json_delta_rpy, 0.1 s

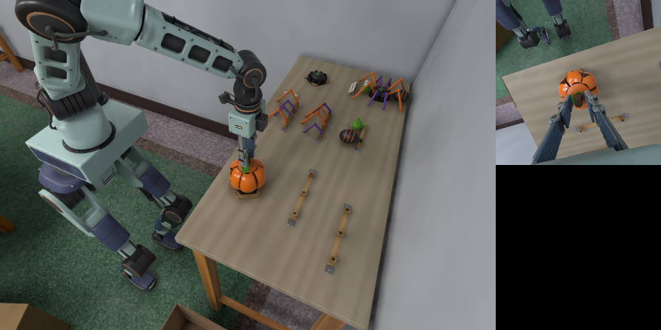R 483 147 944, 0 0 -100, 3 100 0, 30. Base. Camera 720 -367 1569, -27 59 -76, 90 43 1

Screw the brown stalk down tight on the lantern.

{"arm": {"position": {"x": 0.3, "y": 0.1, "z": 0.1}, "rotation": {"roll": 0.0, "pitch": 0.0, "yaw": 6.5}, "grip": 0.07}}
